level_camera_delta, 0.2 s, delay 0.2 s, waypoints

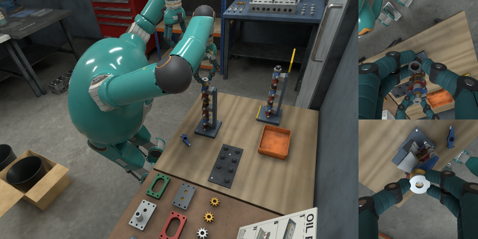R 55 499 771, 0 100 0, -94 0 -35, 19, tips 0 -18 145, 12 16 146, -12 18 146. L -49 409 910, -2 100 0, 82 1 57, 7, tips 0 12 145, 12 -12 146, -12 -14 147. Base. Camera 780, -7 68 73, 100 10 0

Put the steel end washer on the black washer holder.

R500486500500500500485t500507498i500495498m500493498 L500500500500500500493t500493497i500505498m500504499 B500500500
